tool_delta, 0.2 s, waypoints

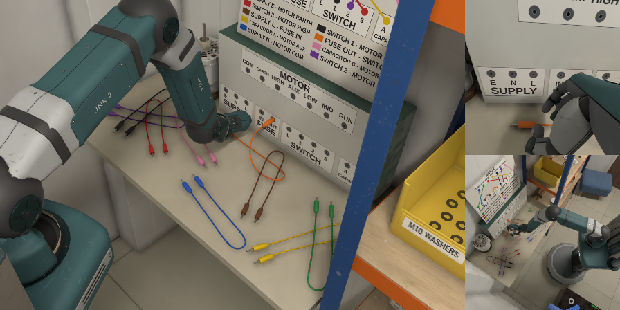R -1 872 1004, -22 80 57, 92 -2 38, 13, tips 17 27 107, 18 67 108, 6 44 75. Base. Camera 1717, 1 70 72, 100 -1 0

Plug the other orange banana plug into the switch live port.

R507511527495517507501t500501500i500500500m500500500
